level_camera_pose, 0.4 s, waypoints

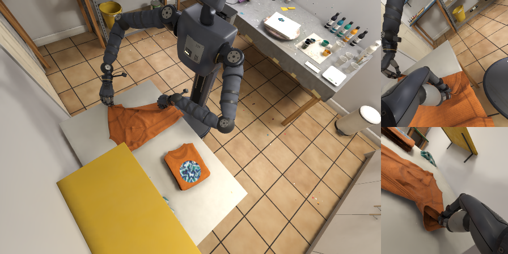R -384 997 636, -2 92 -38, 12 -38 -92, 0, tips 15 43 125, 22 48 125, 6 52 127, -13 47 122, -28 49 110. L -37 1005 662, 0 100 0, 74 0 -67, 0, tips 15 -40 125, 22 -51 126, 6 -49 126, -13 -47 122, -28 -49 109. Base. Camera 1040, 12 89 45, 99 -13 0
R404749409498592462512462408000t500500500i500500500m500500500r500500500l500500500 L491751416500600500574500433000t500500500i500500500m500500500r500500500l500500500 B500500500

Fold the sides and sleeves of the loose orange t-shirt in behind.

R404749409498592462512463408000t506540477i496479489m499485491 Lt506458476i496524488m500513493
